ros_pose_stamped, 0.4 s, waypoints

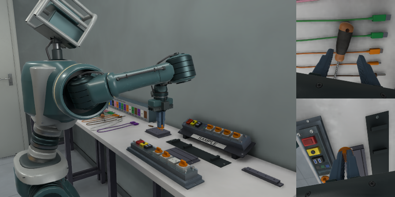R 433 -124 972, 1 0 -100, 100 0 1, 7. L 459 592 920, 1 -1 -100, 96 -28 1, 50. Base. Camera -197 -939 1288, 56 81 -18, 82 -57 -1
right_pose: {position: {x: 0.4331, y: -0.1235, z: 0.9715}, orientation: {x: 0.706, y: 0.708, z: 0.002, w: 0.002}}
right_gripper: {position: 0.0066}
left_pose: {position: {x: 0.4587, y: 0.5924, z: 0.9200}, orientation: {x: 0.799, y: 0.601, z: 0.002, w: 0.007}}
left_gripper: {position: 0.0502}
base: {forward: 0.0000, left: 0.0000, turn_left: 0.000}

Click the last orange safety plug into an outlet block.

right_pose: {position: {x: 0.3693, y: -0.2585, z: 0.9708}, orientation: {x: 0.706, y: 0.708, z: -0.001, w: 0.001}}
right_gripper: {position: 0.0000}
left_pose: {position: {x: 0.4587, y: 0.5924, z: 0.9201}, orientation: {x: 0.799, y: 0.601, z: 0.002, w: 0.007}}
base: {forward: 0.0000, left: -0.0001, turn_left: 0.000}
